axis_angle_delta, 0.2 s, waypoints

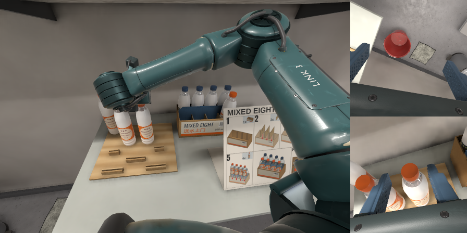R 539 -56 270, 78 -25 -57, -30 -95 0, 54. L 271 396 329, 0 0 -100, 0 100 0, 110. Base. Head -21 39. Camera 109 -31 516, 73 -28 -63, -36 -93 0

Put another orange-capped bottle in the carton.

right position: 1.8 -0.5 -2.2; rotation: 0.22 -0.23 0.95 0.1
left position: 0.0 0.0 0.0
base: 0.0 0.0 0.0
